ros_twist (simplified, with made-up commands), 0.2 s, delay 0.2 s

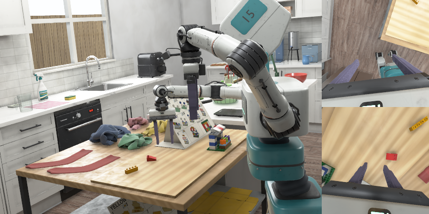R 512 -388 95, -1 0 -100, 100 5 -1, 62. L 325 181 371, 0 0 -100, 0 -100 0, 128. Base. Camera 259 1450 657, 14 -97 -20, -99 -12 -8

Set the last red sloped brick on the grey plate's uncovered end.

right_twist: {linear: {x: 0.104, y: 0.065, z: -0.071}, angular: {x: 0.02, y: 0.00, z: 0.16}}
right_gripper: {position: 0.062}
left_twist: {linear: {x: 0.000, y: 0.000, z: 0.000}, angular: {x: 0.00, y: 0.00, z: 0.00}}
left_gripper: {position: 0.128}
cmd_vel: {linear: {x: 0.000, y: 0.000}, angular: {z: 0.00}}
